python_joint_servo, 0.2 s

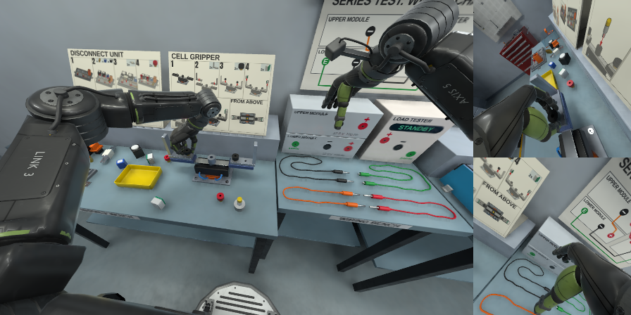R joints 97 41 -64 94 -112 96 -133, 555 -200 302, 0 0 -100, 100 0 0, 96, tips 15 -12 123, 21 106 124, 4 106 125, -13 107 122, -28 104 102. L joints 104 29 -113 79 85 -109 146, 531 268 122, -1 1 -100, 19 -98 -1, 19, tips 15 -29 124, 24 -63 125, 6 -64 125, -9 -40 59, -21 -39 53. Torso joints 408. Base. Camera 106 11 530, 71 11 -70, 15 -99 0
right.servo_j([1.688, 0.717, -1.126, 1.639, -1.956, 1.668, -2.329])
right.gripper.move(0.096)
right.move_thumb(0.015, -0.012, 0.123)
right.move_index(0.021, 0.106, 0.124)
right.move_middle(0.004, 0.106, 0.125)
right.move_ring(-0.013, 0.107, 0.122)
right.move_little(-0.028, 0.104, 0.102)
left.servo_j([1.819, 0.499, -1.975, 1.379, 1.489, -1.894, 2.545])
left.gripper.move(0.019)
left.move_thumb(0.015, -0.029, 0.124)
left.move_index(0.024, -0.063, 0.125)
left.move_middle(0.006, -0.064, 0.125)
left.move_ring(-0.009, -0.040, 0.059)
left.move_little(-0.021, -0.039, 0.053)
torso.move(0.408)
base.move(0.000, 0.000, 0.000)

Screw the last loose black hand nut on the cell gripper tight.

right.servo_j([1.688, 0.716, -1.126, 1.636, -1.957, 1.668, -2.329])
left.servo_j([1.889, 0.611, -2.025, 1.621, 1.326, -1.712, 2.253])
left.gripper.move(0.004)
left.move_thumb(0.017, -0.046, 0.119)
left.move_index(0.023, -0.055, 0.123)
left.move_middle(0.006, -0.056, 0.121)
left.move_ring(-0.009, -0.040, 0.057)
left.move_little(-0.021, -0.040, 0.052)
